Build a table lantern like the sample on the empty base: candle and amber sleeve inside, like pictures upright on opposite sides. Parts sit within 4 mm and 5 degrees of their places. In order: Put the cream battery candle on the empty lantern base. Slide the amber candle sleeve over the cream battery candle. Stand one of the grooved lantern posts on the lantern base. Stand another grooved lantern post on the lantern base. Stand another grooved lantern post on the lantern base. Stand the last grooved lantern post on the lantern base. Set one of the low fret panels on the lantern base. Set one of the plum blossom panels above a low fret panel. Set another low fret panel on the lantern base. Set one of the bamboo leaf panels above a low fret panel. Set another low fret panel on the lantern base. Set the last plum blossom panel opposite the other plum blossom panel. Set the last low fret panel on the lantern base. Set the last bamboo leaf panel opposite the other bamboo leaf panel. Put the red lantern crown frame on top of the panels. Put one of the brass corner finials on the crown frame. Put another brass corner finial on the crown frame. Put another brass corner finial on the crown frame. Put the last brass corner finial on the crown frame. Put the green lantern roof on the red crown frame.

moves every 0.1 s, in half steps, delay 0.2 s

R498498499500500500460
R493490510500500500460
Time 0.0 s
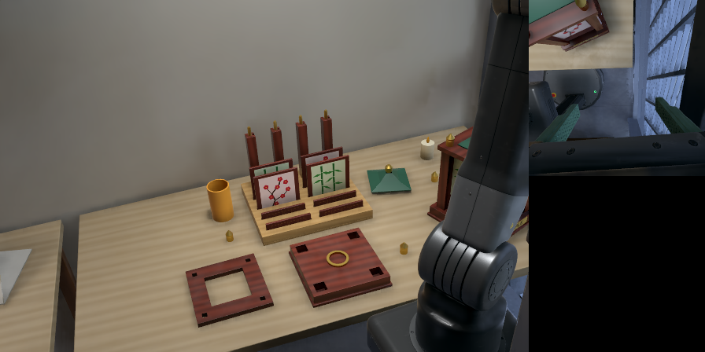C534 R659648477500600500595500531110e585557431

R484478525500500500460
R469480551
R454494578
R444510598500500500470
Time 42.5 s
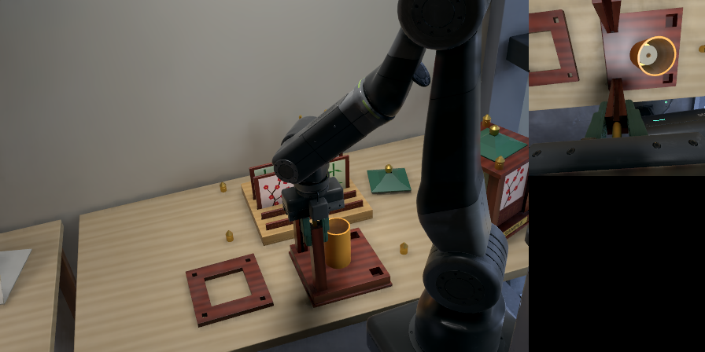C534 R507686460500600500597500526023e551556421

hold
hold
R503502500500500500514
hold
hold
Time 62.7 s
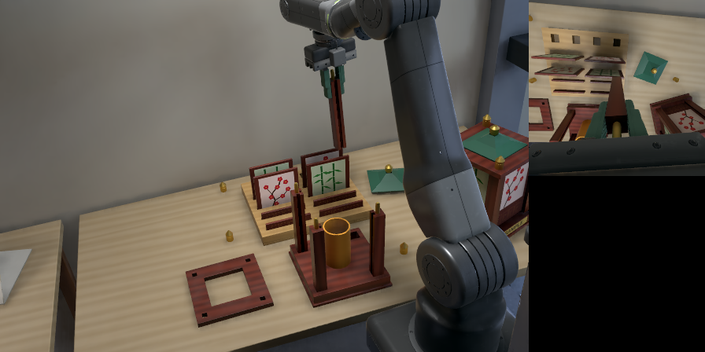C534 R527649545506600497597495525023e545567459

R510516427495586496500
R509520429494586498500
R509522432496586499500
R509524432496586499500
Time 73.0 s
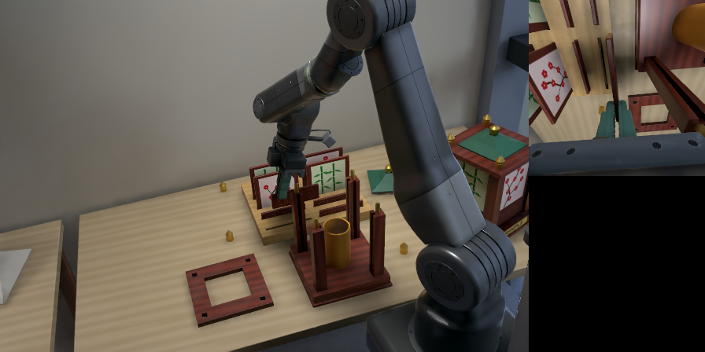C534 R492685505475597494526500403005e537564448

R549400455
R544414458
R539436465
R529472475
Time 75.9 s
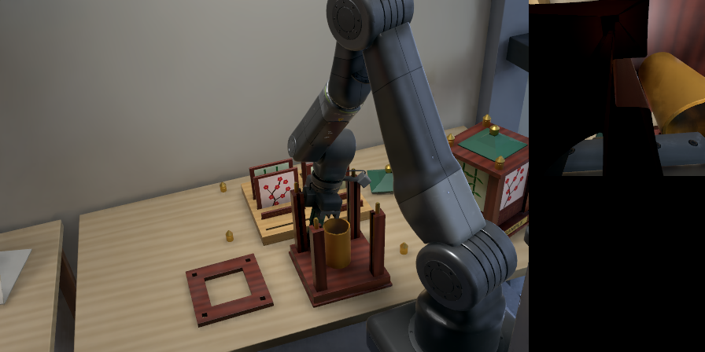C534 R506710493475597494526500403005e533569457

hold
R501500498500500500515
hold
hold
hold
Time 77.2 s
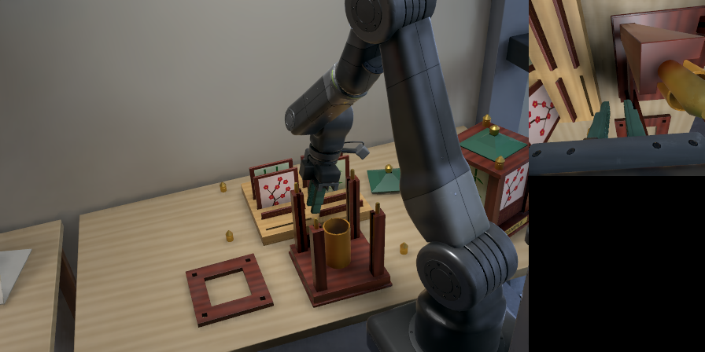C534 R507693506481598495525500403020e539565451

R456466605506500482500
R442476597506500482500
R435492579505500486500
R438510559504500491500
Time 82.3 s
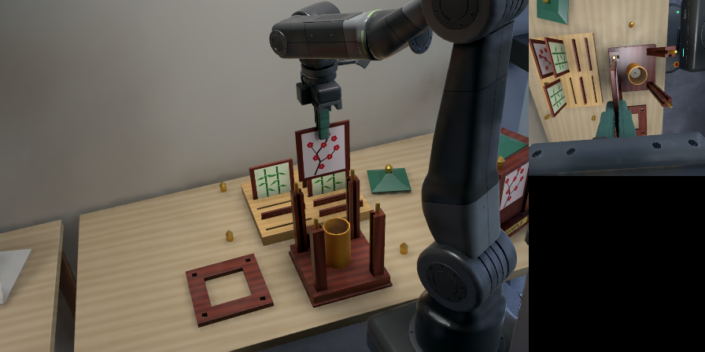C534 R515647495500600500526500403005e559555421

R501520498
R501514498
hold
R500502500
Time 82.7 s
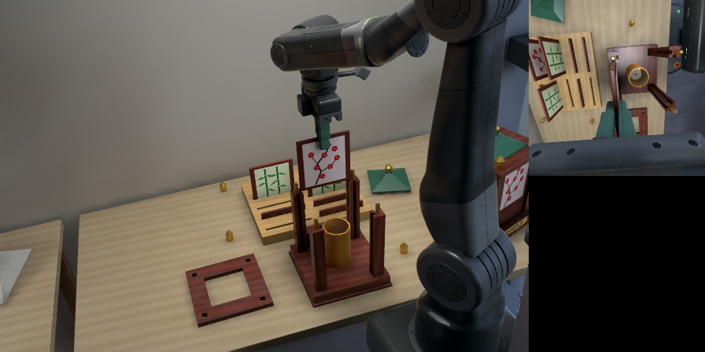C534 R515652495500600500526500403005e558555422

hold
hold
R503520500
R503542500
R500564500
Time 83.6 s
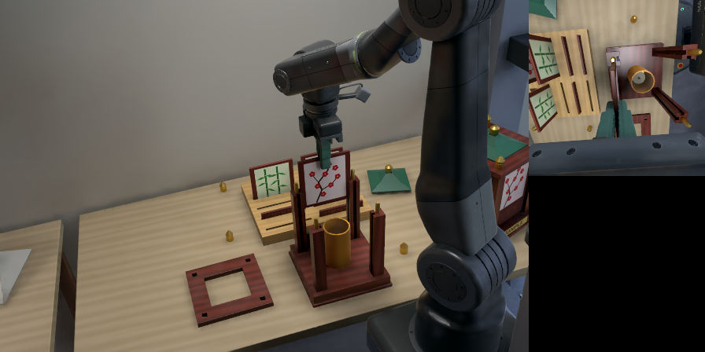C534 R515668495500600500526500403005e551557430

R501548498
R501532498
R500520500
R501510498
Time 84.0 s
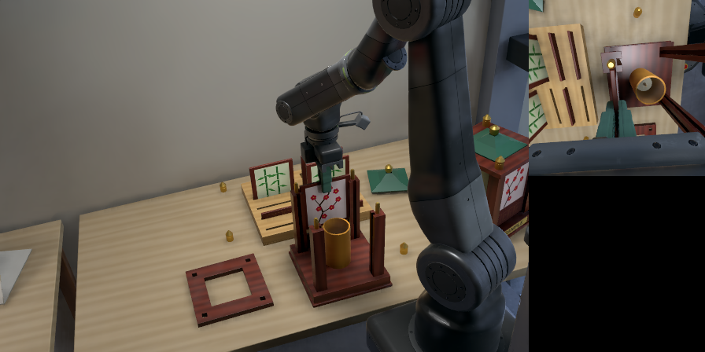C534 R515681495500600500526500403005e546559436

hold
hold
hold
R503502500500500500515
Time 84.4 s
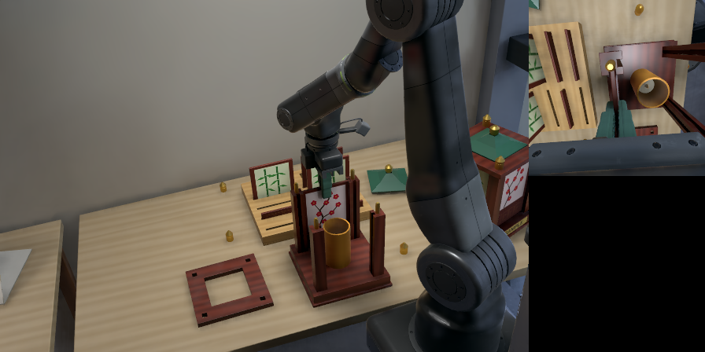C534 R515683495500600500526500403005e545559437

hold
hold
hold
hold
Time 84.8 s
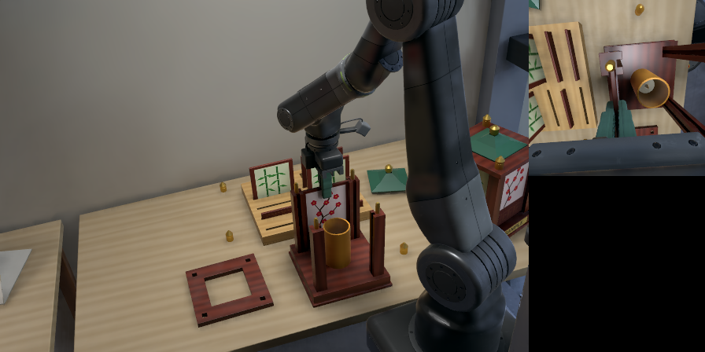C534 R515683495500600500526500403005e545559437

hold
R500492500
R500482500
R501470498
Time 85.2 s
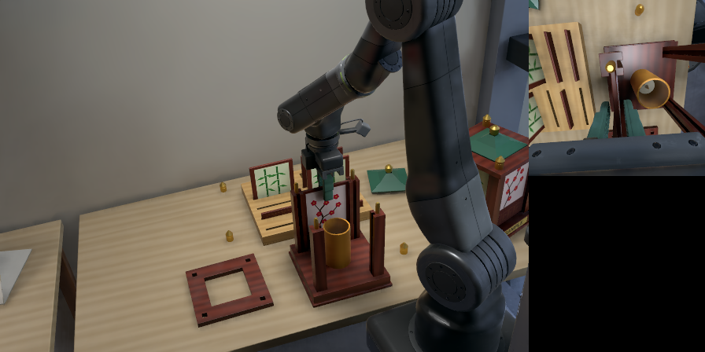C534 R515683495500600500526500403020e545559437

R501458498
R502452507500500503500
R504448521
R507470543498500506506
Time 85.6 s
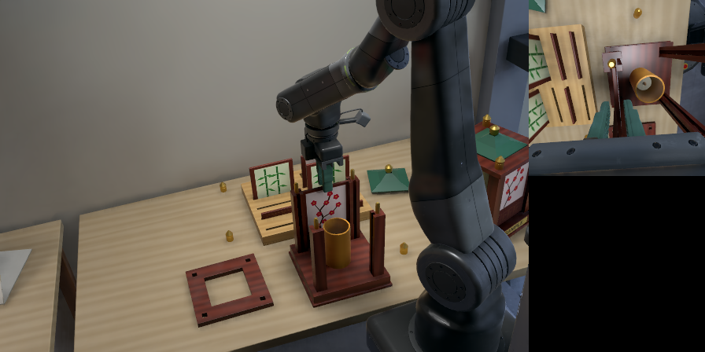C534 R515675496499600500526500403020e549557432

R510508570496500512500
R510550586495500516500
R510580583495500516500
R508598566497500518500
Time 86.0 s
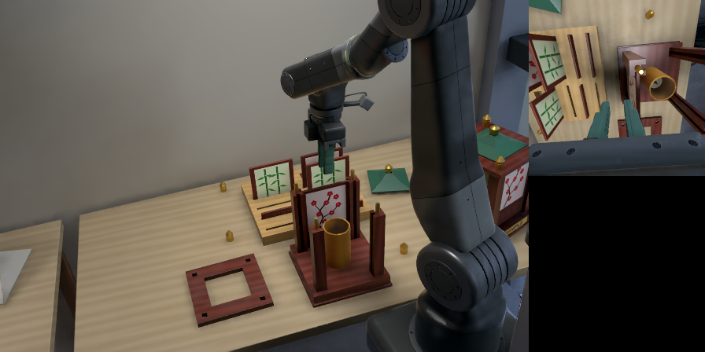C534 R517675509491600498526500403020e547560442

R504608548496500519500
R503606530497502518500
R502596514498502513500
R500572503501500508500
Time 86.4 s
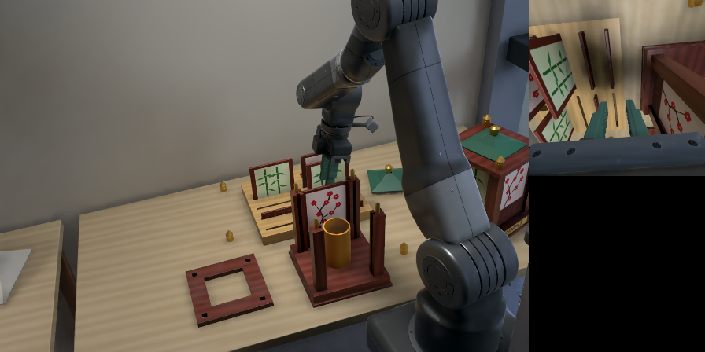C534 R517698521479597494526499403026e541570464

R500548500502500504500
R501528498
hold
R500500497500500500500
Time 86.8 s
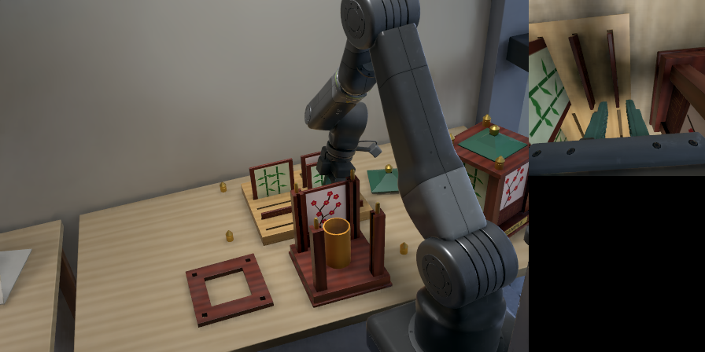C534 R517710521475597494525500403026e539576473

hold
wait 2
R501512498
R503526500
R503528500
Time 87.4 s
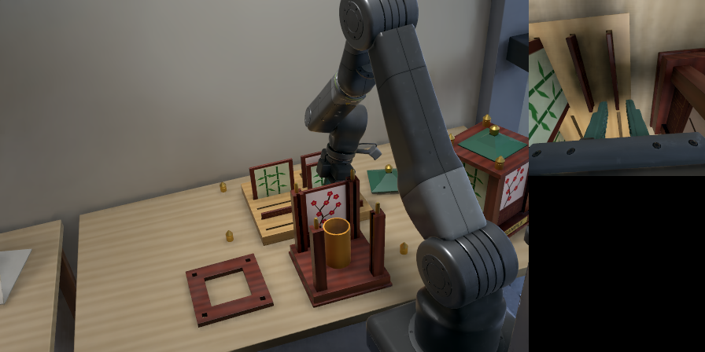C534 R517710521475597494525500403026e539577474

R501518498
R500508497
hold
hold
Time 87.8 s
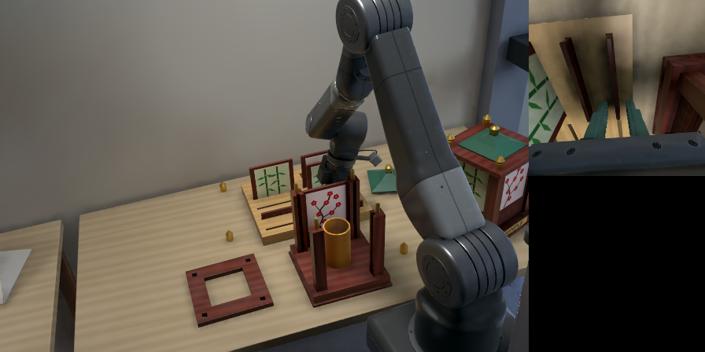C534 R518716521475597493525500403026e538579477

R501498498500500500474
hold
hold
hold
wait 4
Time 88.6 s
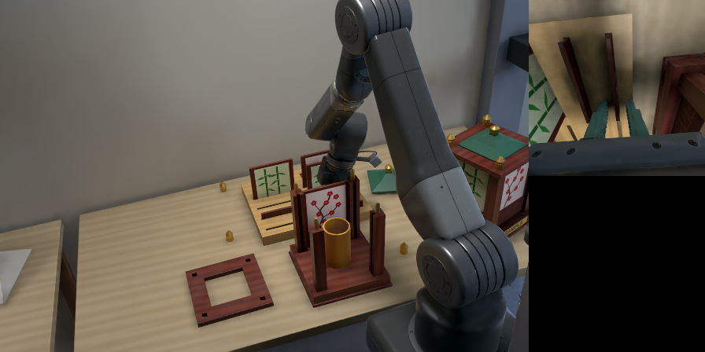C534 R517716521475597493525500403019e538579477

R501498498
R501484498
R501468498
R501454498
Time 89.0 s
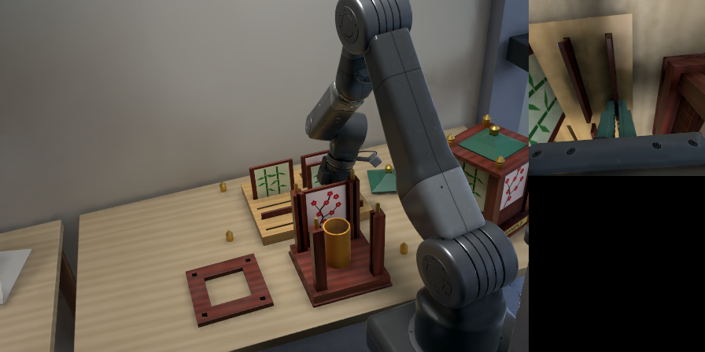C534 R517715521475597493525500403005e538579476

R501450498
R501466498
hold
hold
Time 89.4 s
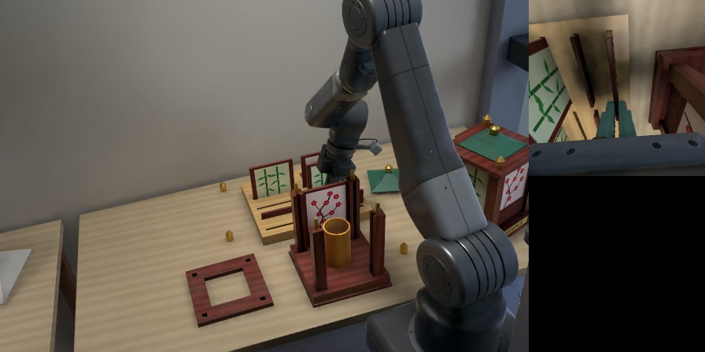C534 R518706521475597494525500403005e540574470

hold
R518486496500498500500
R538470493500492500500
R560450483500474500500
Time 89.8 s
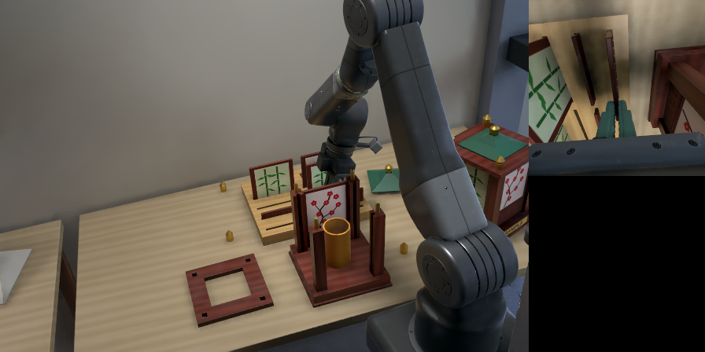C534 R519705521475597493526500403005e541573470

R573438470500456500500
R573428457500440500500
R567424448498428499500
R557422438498424499500
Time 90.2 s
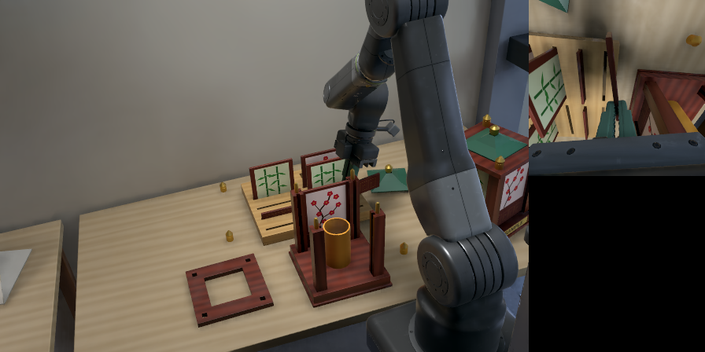C534 R533692516477597487553501415005e550567461

R547422431498422499500
R535420424498422499500
R523422420498422499500
R510424414498422499500
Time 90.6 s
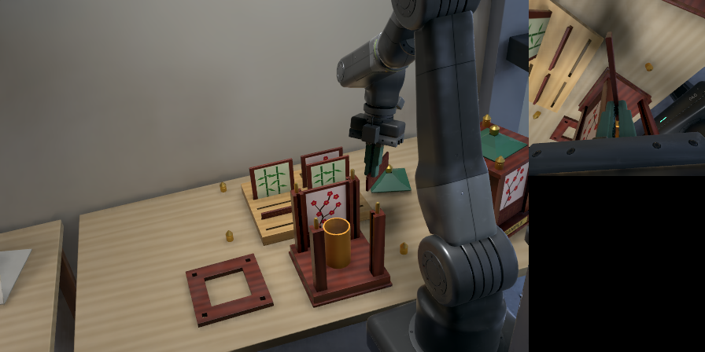C534 R544676502489597477591500458005e556559444

R496430412498424499500
R480444414498436499500
R469460421498450499500
R465488441499468502500
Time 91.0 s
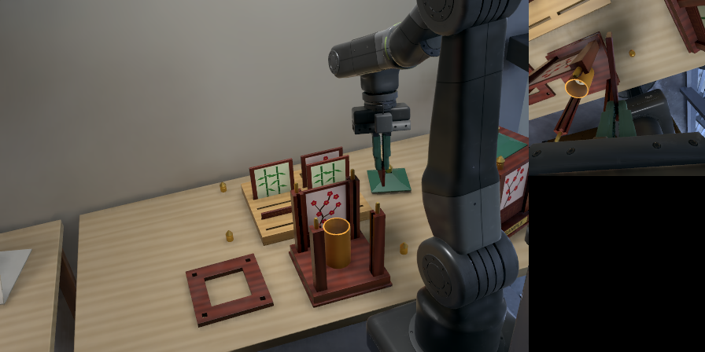C534 R544661484503597474599499510005e561555423

R469514461499484502500
R482530481
R493534492500498500500
R498530499
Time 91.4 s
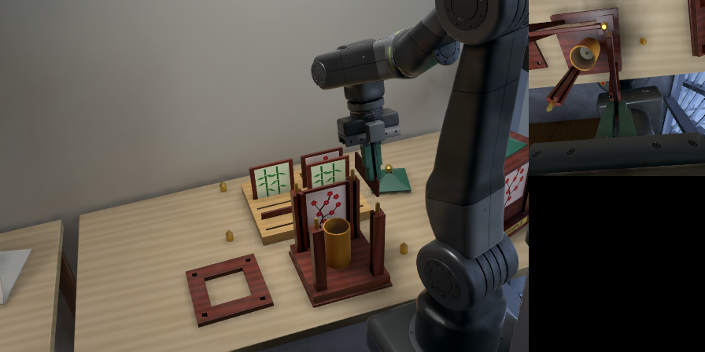C534 R538662474507596475597499525005e563555418

R500526500
R500520500
R500514500
R500508500
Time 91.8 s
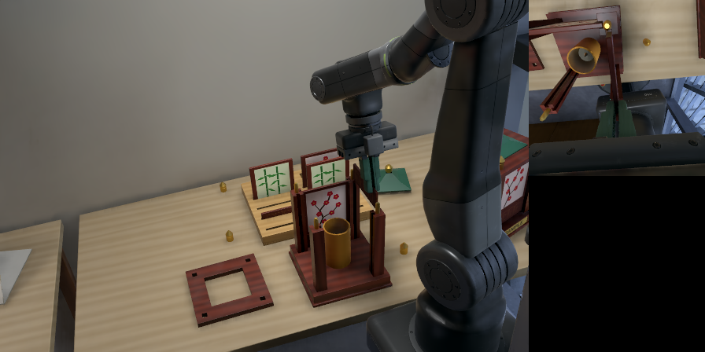C534 R537668474507597475597499526005e561555421

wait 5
R500500500
hold
hold
R500522500
R500546500
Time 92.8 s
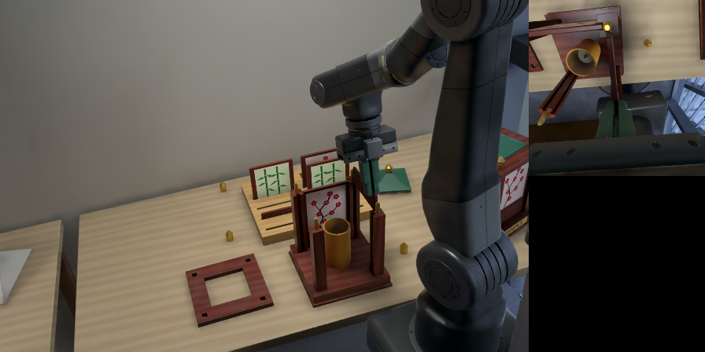C534 R537669475507597475597499526005e560555422

R500568500
R500582500
R500588500
R500586500
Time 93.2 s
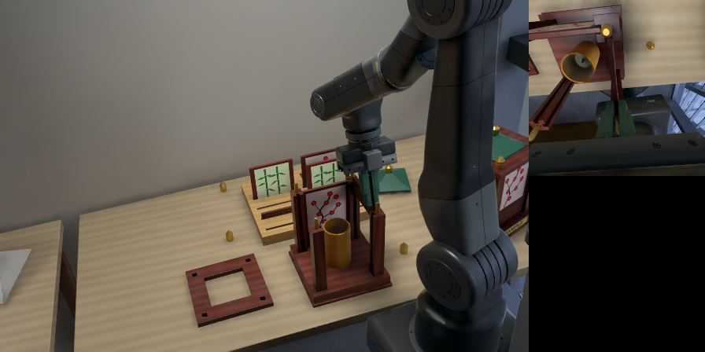C534 R537683475507596475597499526005e553557432

R500584500
R500578500
R500564500
R501548498
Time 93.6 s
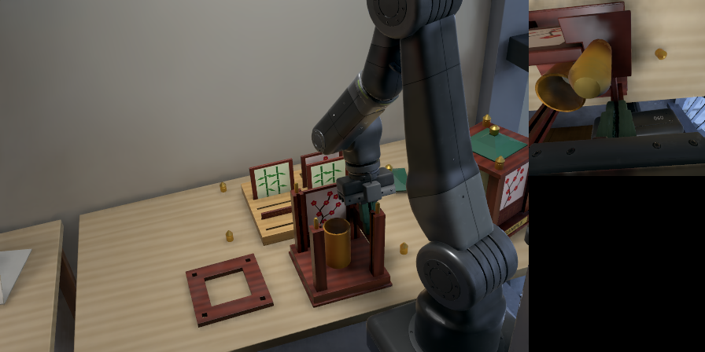C534 R537700475507596475597499526005e542563448

R501532498
R500520500
hold
hold
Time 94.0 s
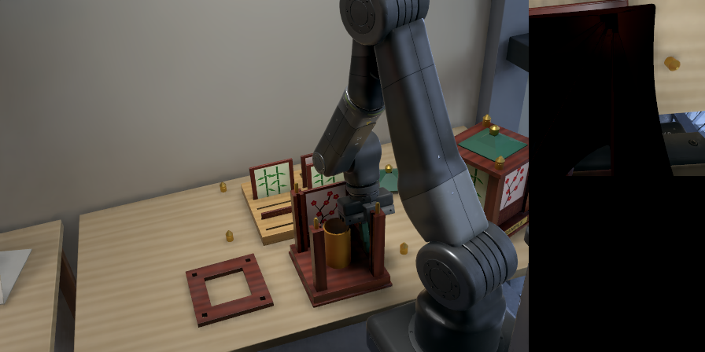C534 R537709475507596475597499526005e537567455

R501502498
hold
R501502498500500500515
hold
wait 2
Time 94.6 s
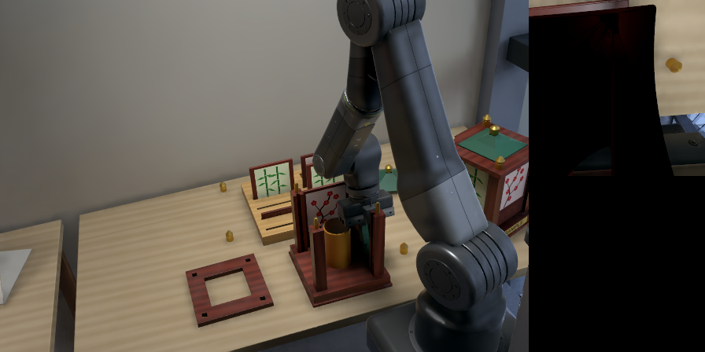C534 R537710475507596475597499526005e537567455

hold
hold
R501496498
R500478500
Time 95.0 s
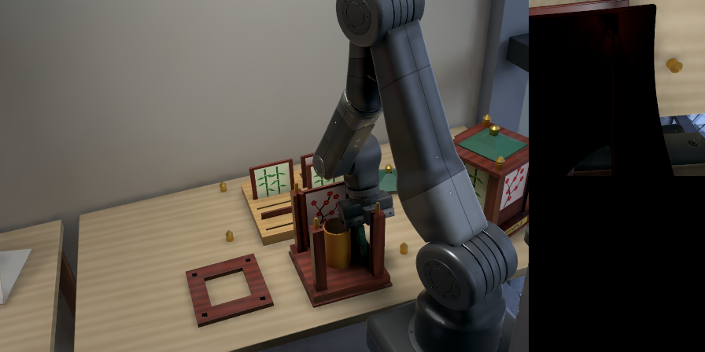C534 R537710475507596475597499526020e537567456

R500456500
R501434498
R501418498
R501410498
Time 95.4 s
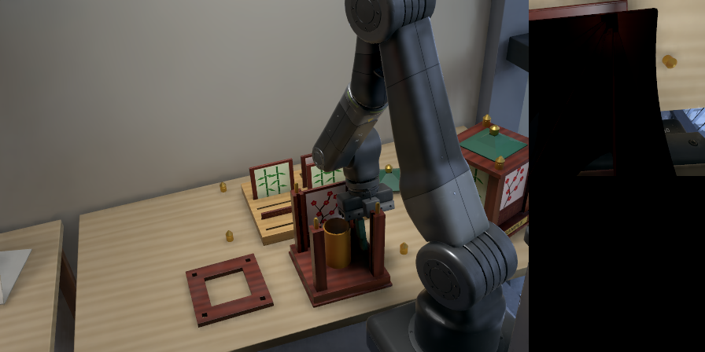C534 R537702475507596475597499526020e542563448

R501408498
R500408500
R499408502500498500500
R497410518500492500500
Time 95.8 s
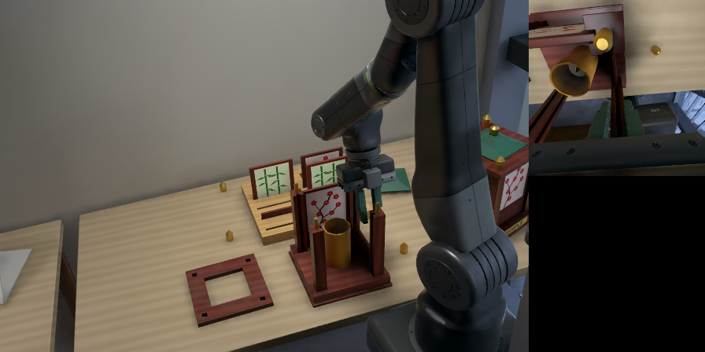C534 R537682475507597475597499526020e554556431

R493416540502480501506
R485438576505458504500
R480466606509440504500
R476492622509428504500
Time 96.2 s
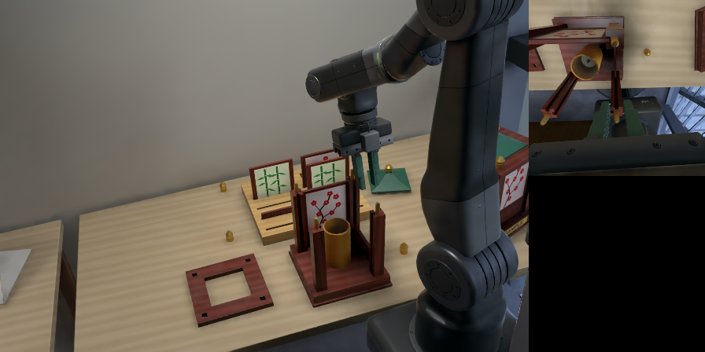C534 R535664483509597479591500541020e558555425

R473506625510424507500
R473518625510422510500
R474526624509422512500
R472534619506422512500
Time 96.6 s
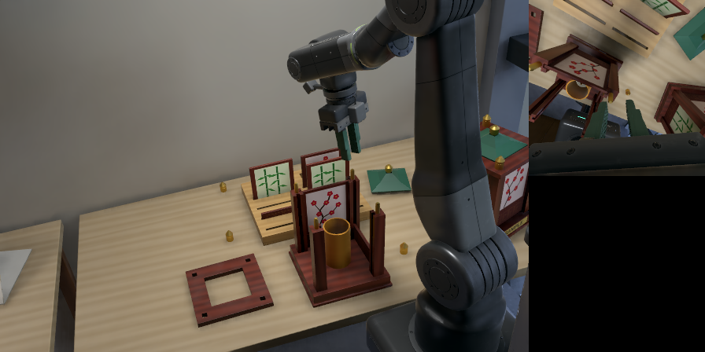C534 R529665510512599492556500583026e549559440

R473542615505422514500
R474556608505424514500
R478566596503430512500
R484572571501448508500
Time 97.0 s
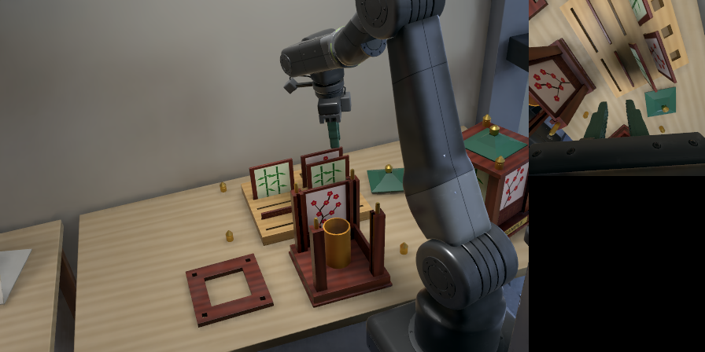C534 R523674534505600499502501600026e542567458

R489570544501468506500
R494556521502484504500
R498538509
R500518500
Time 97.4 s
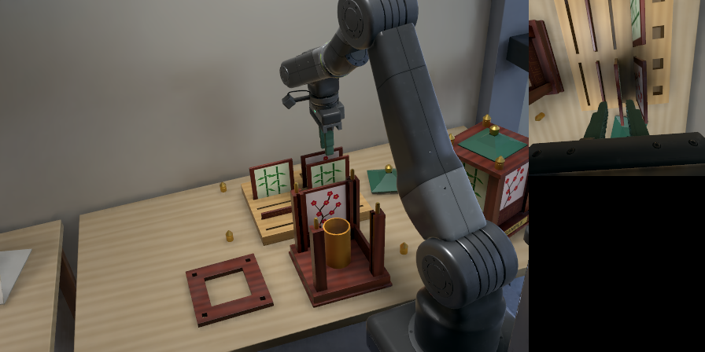C534 R520688545501600500475500597026e538576471

R501506498
hold
hold
R501520498
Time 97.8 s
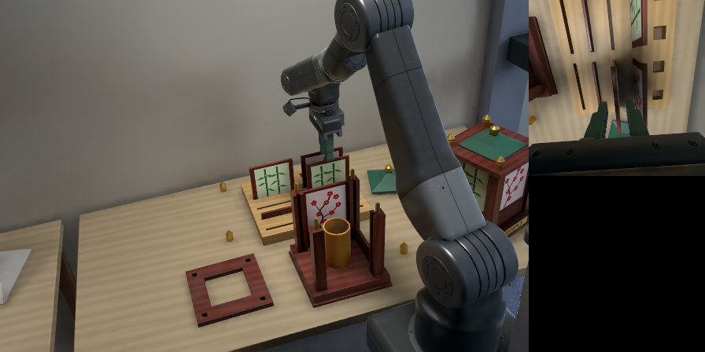C534 R520690546500600500475500597026e537577473

R501540498
R501542498
R501530498
R502516497
